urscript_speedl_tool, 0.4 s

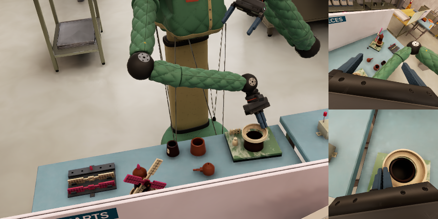R 362 1155 1314, 30 78 -55, -87 -1 -49, 3. L 230 673 1366, -62 57 -54, -72 -13 68, 110. Base. Camera 1269, -5 61 79, 100 8 0

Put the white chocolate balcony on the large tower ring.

speedl(in_tool([-0.017, 0.000, 0.028, -0.05, 0.02, -0.04]), a=5) # right
rq_move(241) # right
speedl(in_tool([0.000, 0.000, 0.000, 0.00, 0.00, 0.00]), a=5) # left
rq_move(0) # left
set_base([0.000, 0.000, 0.000])
